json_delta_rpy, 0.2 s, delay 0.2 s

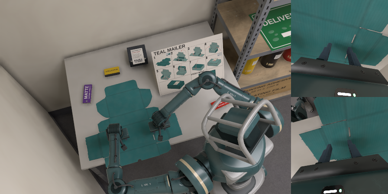R 387 140 841, 7 -1 -100, 37 93 1, 51. L 477 347 842, 7 -3 -100, 38 93 0, 50. Base. Camera -62 430 2324, 40 -21 -89, -60 -80 -8

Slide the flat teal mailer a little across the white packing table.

{"right": {"position": {"x": -0.9, "y": -0.2, "z": -9.8}, "rotation": {"roll": -0.1, "pitch": 0.2, "yaw": -0.2}}, "left": {"position": {"x": 0.0, "y": 0.0, "z": -10.0}}}
